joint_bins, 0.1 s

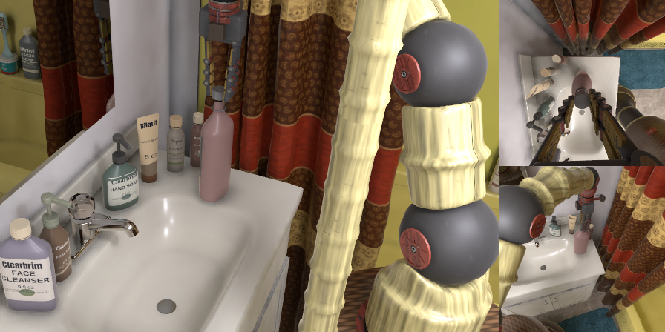R joints -17 24 23 70 0 63 -134, 682 194 288, 0 0 -100, -48 -88 0, 31. Torso joints 282. Camera -502 430 901, 80 -22 -56, -21 -97 8

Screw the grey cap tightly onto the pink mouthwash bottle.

128 128 128 128 128 127 128 39 128
